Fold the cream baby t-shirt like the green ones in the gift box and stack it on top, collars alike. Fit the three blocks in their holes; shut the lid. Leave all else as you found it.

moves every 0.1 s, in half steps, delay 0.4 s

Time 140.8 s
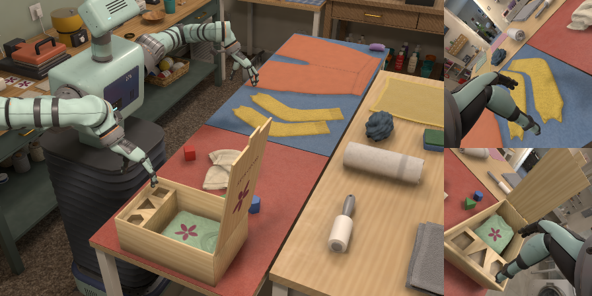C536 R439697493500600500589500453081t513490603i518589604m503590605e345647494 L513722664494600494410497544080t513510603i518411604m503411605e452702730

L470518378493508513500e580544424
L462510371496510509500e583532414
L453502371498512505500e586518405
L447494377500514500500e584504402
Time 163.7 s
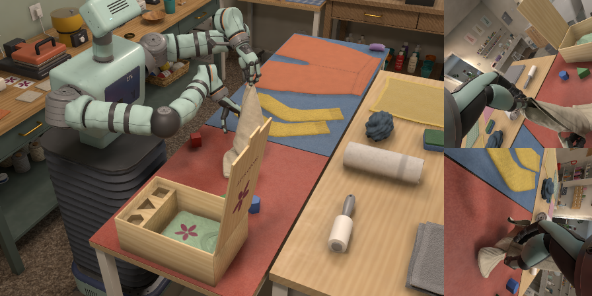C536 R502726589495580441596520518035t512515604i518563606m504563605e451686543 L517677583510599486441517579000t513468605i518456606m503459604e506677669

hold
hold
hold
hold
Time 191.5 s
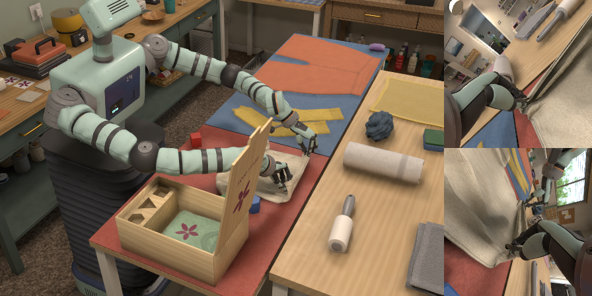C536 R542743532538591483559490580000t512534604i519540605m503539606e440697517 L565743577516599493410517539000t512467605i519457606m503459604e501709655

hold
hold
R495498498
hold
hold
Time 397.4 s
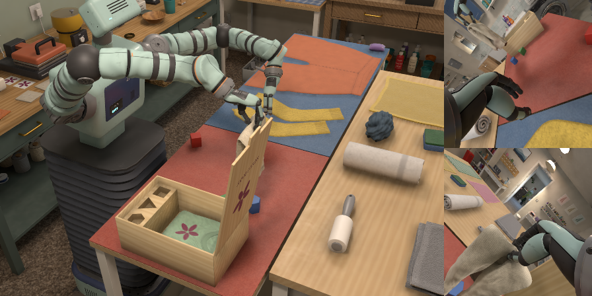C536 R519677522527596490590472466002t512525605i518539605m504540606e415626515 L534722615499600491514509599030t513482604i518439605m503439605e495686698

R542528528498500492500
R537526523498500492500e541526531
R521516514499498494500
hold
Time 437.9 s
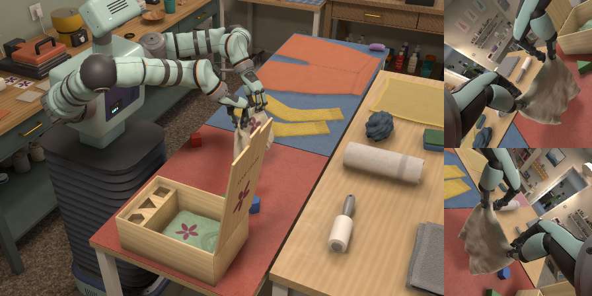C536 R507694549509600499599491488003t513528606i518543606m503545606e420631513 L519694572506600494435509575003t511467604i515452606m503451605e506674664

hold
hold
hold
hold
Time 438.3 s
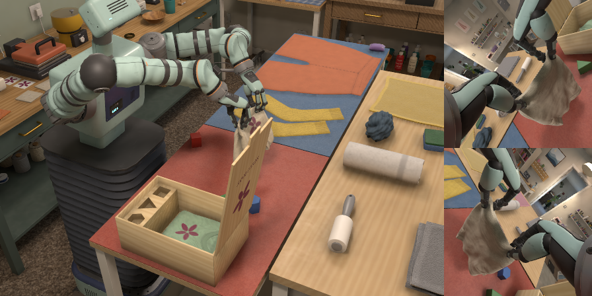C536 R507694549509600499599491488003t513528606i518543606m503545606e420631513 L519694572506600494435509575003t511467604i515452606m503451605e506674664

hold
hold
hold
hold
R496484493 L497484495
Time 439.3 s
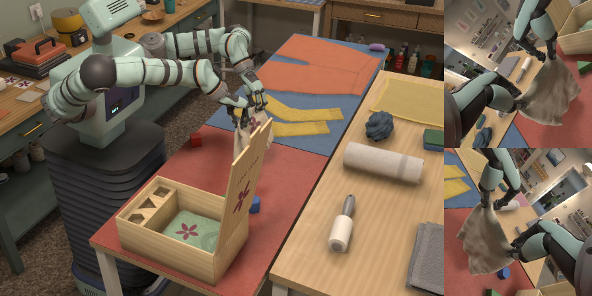C536 R507692548509600499599491488003t513528606i518543606m503545606e418631512 L519692571506600494435509575003t511467604i515452606m503451605e506672662

R487456462 L488458464
R486462460 L486462460
R484466456e476500483 L484464456
R482468453e475500482 L483468455
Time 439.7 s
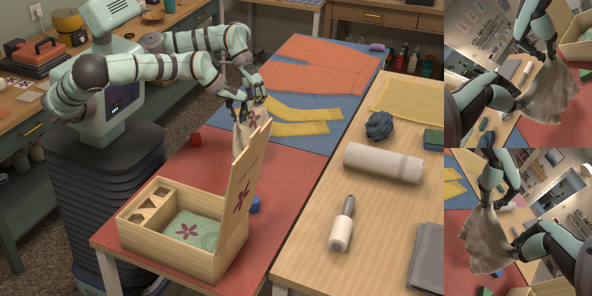C536 R506683543509600499599491488003t513528606i518543606m503545606e413629509 L518684566506600494435508575003t511467604i515452606m503451605e505666656

R481470451 L482472453
R481476451 L481474451
R480482454 L480480454
R481484456 L482486457
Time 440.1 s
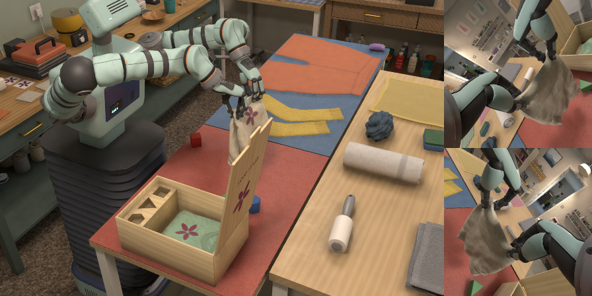C536 R503676534509600499599491488003t513528606i518543606m503545606e407629505 L515676557506600494435508575003t511467604i515452606m503451605e503661645

R485488463 L485490463
R487492471 L488492472
R492494484 L493494486
R496496497
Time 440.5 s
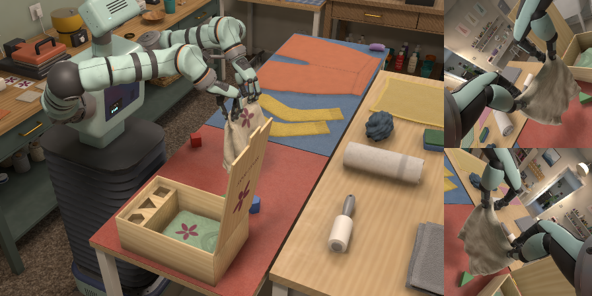C536 R499671523509600499599491488003t513528606i518543606m503545606e402631500 L511671546506600494435508575003t511467604i515452606m503451605e500657634

hold
hold
hold
B500496500
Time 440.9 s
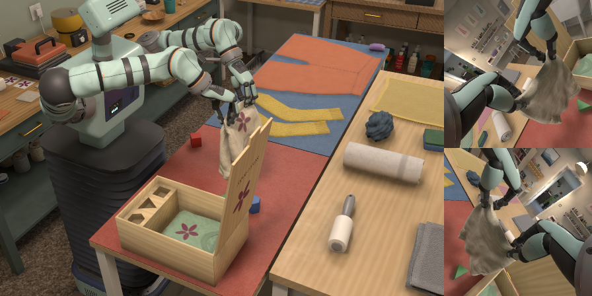C536 R497670517509600499599491488003t513528606i518543606m503545606e399632498 L509671540506600494435508575003t511467604i515452606m503451605e498656630

B500486500
B500472500
B500459500
B500449500
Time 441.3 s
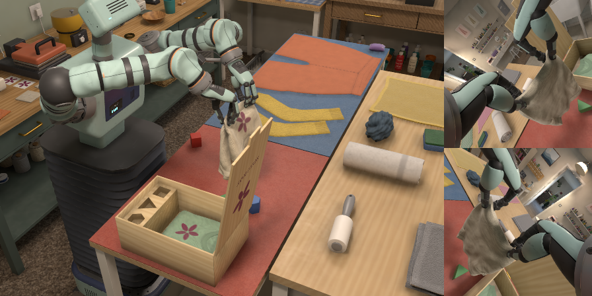C536 R498670518509600499599491488003t513528606i518543606m503545606e399632498 L510671540506600494435509575003t511467604i515452606m503451605e498656630

B500443501
B500440501
B500441500
B500445500
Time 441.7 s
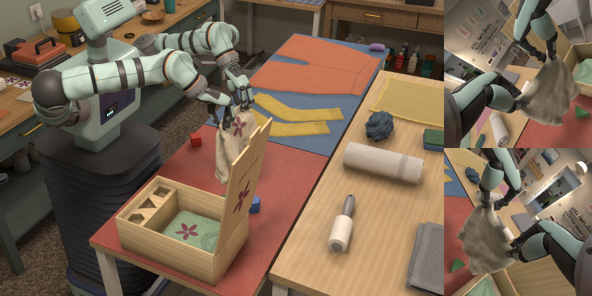C536 R492670506508600498599491488003t513528606i518543606m503545606e391632483 L504671529506600493435509575003t511467604i515452606m503451605e490656614

B500452500
B500463500
B500476500
B500489500
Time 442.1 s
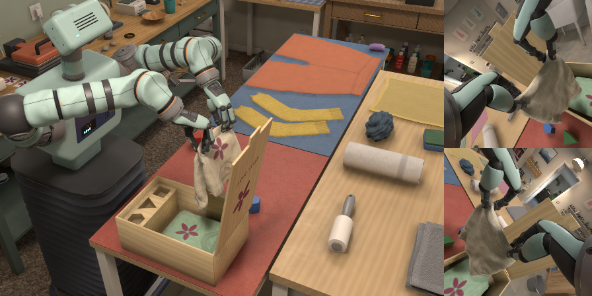C536 R479670482509600499599491488003t513528606i518543606m503545606e380632461 L491671505506600494435509575003t511467604i515452606m503451605e478656593

hold
hold
hold
hold
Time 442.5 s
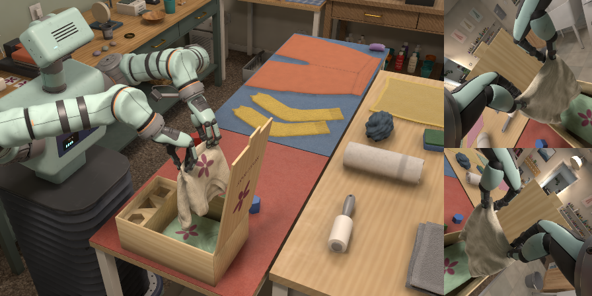C536 R472671469509600500599491488003t513528606i518543606m503545606e375632451 L484671491506600494434508575003t511467604i515452606m503451605e473656583

hold
hold
hold
hold
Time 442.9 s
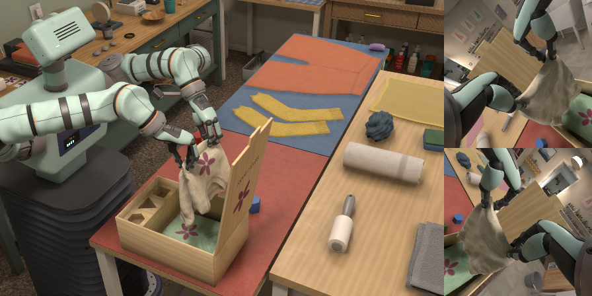C536 R473670471509600499599491488003t513528606i518543606m503545606e375632451 L485671494506600493434509575003t511467604i515452606m503451605e473656583

hold
hold
hold
hold
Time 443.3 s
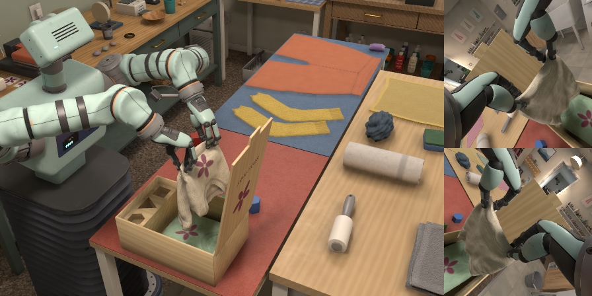C536 R473670470509600499599491488003t513528606i518543606m503545606e375632451 L485671493506600494435509575003t511467604i515452606m503451605e473656583

hold
hold
hold
R503504501 L503504501
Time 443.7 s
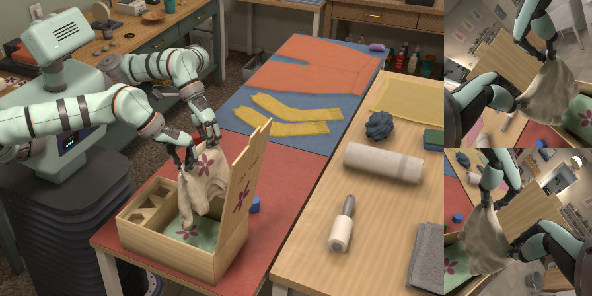C536 R473670470509600499599491488003t513528606i518543606m503545606e375632451 L485671493506600494434509575003t511467604i515452606m503451605e473656583

R508512498499500498500 L508510498499500498500
R512518494 L513516495497500499500
R515522494500500496500 L516520496496500497500
R515526494 L516526496496500497500
R513528495498500496500 L516530496496500497500
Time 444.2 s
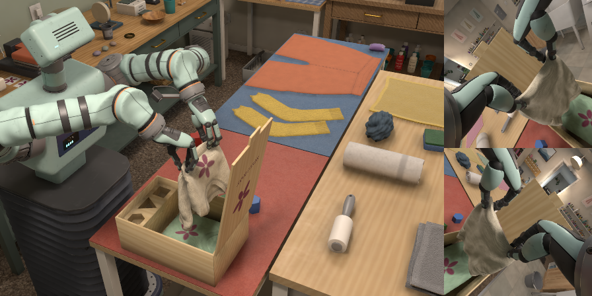C536 R474672469509600499599491488003t513528606i518543606m503545606e375633451 L486672492506600493435509575003t511467604i515452606m503451605e473657582

R512532494499500494500 L513532495496500497500
R511536494499500494500 L512534496495500496500
R509538495499500494500 L512538496495500496500
R511538494499500494500 L512538498495500496500i501518492
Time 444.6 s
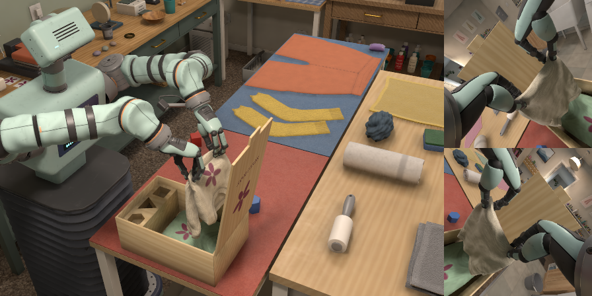C536 R478678468511599498599488488003t513528606i518543606m503545606e378635450 L490678490508599491435512575003t511467604i515452606m503451605e474662583

R512534494499500494500 L514534497495500496500
R515528494499500494500 L515530494495500496500
R515524494 L515524494
R514520493498500496500 L515520494496500497500i497517492
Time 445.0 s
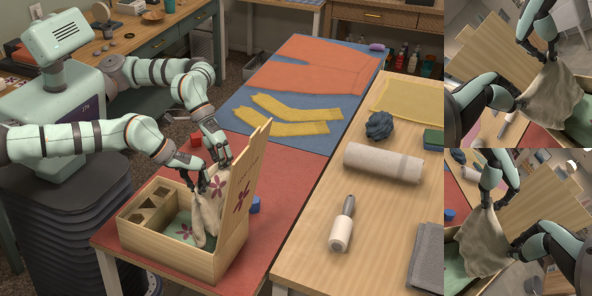C536 R480687466516599498598484488003t513528606i518543606m503545606e380639448 L493687489511599488435516575003t511467604i516452606m503450605e476669584

R514516493498500496500e515508503 L515514494
R512510494500500496500 L513510495
R505504497 L506506499
R500500500 L501500502499500498500
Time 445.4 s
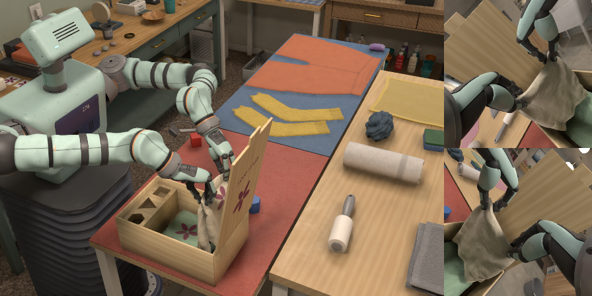C536 R484693464519598498597481488003t513528606i518543606m503545606e382643447 L497693487513598485436520574003t512467605i520452606m503450605e477673583

hold
hold
hold
hold
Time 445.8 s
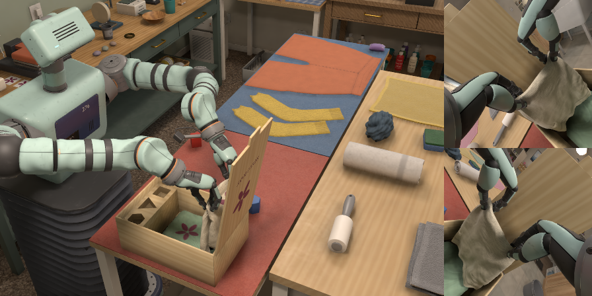C536 R486695463521598498597479488003t513528606i518543606m503545606e384643447 L499695486514598485436520574003t512467605i519452606m503450605e476675583

R498496505 L498496505
hold
hold
hold
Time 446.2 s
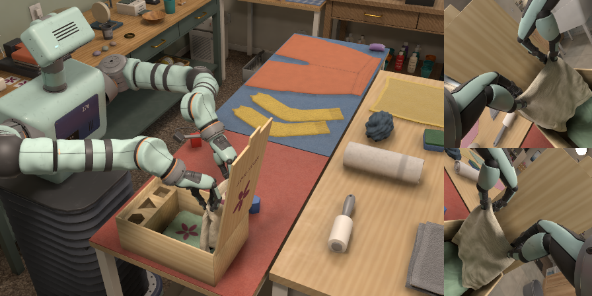C536 R486695463521598498597479488003t513528606i518543606m503545606e384643447 L499695486514598485436521574003t512467605i519452606m503450605e476675583

hold
hold
hold
hold
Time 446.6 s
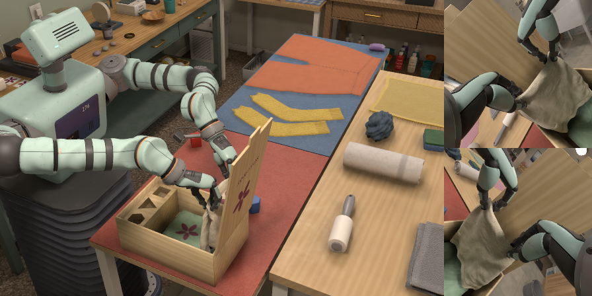C536 R486695463521598498597479488003t513528606i518543606m503545606e384643447 L499695486514598485436521574003t512467605i519452606m503450605e476675583

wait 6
R495504503 L496502505
R491510505 L491510505
R487514505499500503500 L487516505501500502500
R485518506 L485518506
R482520509499500503500 L482520509502500504500
R479520511500500504500 L479520511504500503500
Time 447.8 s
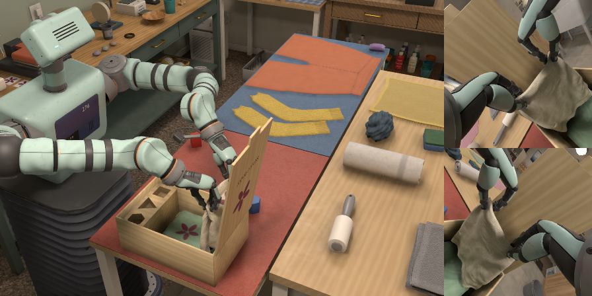C536 R486697463521598498597479488003t513528606i518543606m503545606e383644447 L498697486514598485436521574003t512467605i519452606m503450605e477675584

R477520512 L476520515504500503500
R473522514502500504500 L474520516504500503500
R472522515501500506500 L473522514504500503500
R472522515 L473522517504500503500
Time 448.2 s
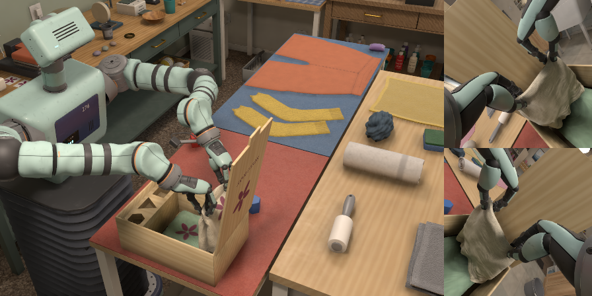C536 R482701465518598497598482488003t513528606i518543606m503545606e382644446 L494701488512598486436518574003t512467605i519452606m503450605e477678585

R474522516500500504500 L474522516505500504500
R474522516501500506500 L474522516
R476522515501500506500 L476522515504500503500
R476520515500500504500 L478520514505500504500
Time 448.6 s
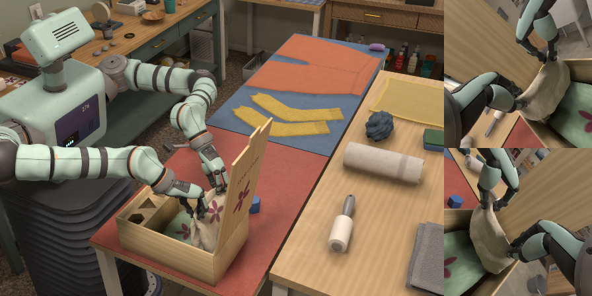C536 R476707467515599498598485488003t513528606i518543606m503545606e380645445 L489707490510599489435515575003t512467605i519452606m503450605e478680587

R479518511500500504500 L479516511
R480514510 L480514510504500503500
R483512511499498503500 L483512511
R487510509 L487508509501500502500
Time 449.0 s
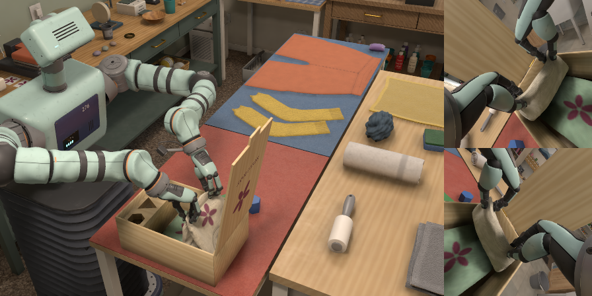C536 R471712470511599499599489488003t513528606i518543606m503545606e380646444 L484712493508599492435511575003t512467605i519452606m503450605e478682588

R492504506501500502500 L492504506
hold
R498498501
L499496503
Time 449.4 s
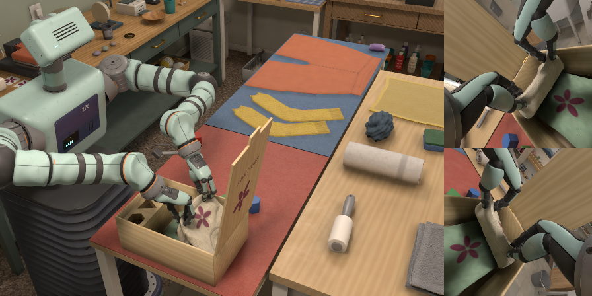C536 R468716472509600499599490488003t513528606i518543606m503545606e379647443 L480716495506600493435509575003t512467605i519452606m503450605e478683588

hold
hold
hold
hold
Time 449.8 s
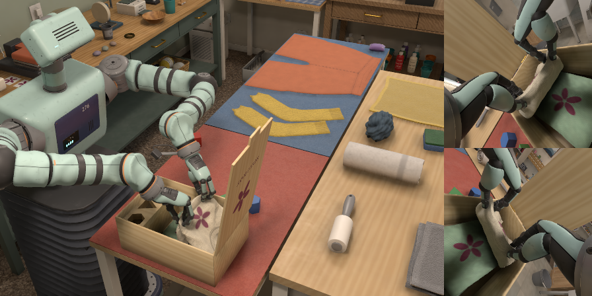C536 R468716472509600499599491488003t513528606i518543606m503545606e379647443 L480716495506600493435509575003t512467605i519452606m503450605e478683589

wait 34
R494502505 L494502505501500502500
R489506508499500503500e504498503 L489508508
R484510508e504498503 L487510509503500501500
R483514511499500503500 L485512510
R481518512500500504500 L480516510501500502500
R479520511 L479520511504500503500
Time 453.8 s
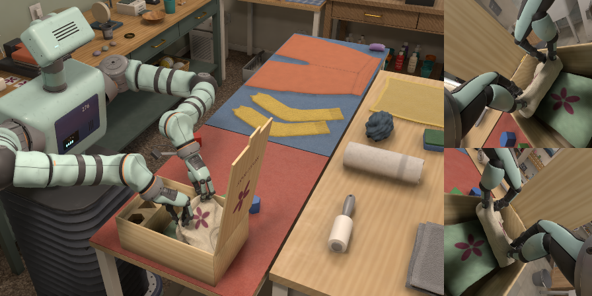C536 R467717473508600499599492488003t513528606i518543606m503545606e379647443 L479717496505600494435508575003t512467605i519452606m503450605e478684589

R479522511502500504500 L477522512504500503500
R480524513500500504500 L477524512504500503500
R480524513500500504500 L480524513504500503500
R480524513500500504500 L480524513504500503500
